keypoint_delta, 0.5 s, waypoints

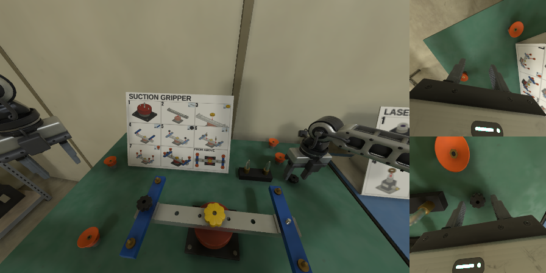R 332 421 310, 0 100 0, 100 0 2, 58. L -382 282 239, 0 100 0, 65 0 76, 54. Base. Head 5 38. Camera 454, 0 61 79, 100 0 0

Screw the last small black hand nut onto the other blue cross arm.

R500513500500499500500499500 L500500501499501498500500498 B500500500
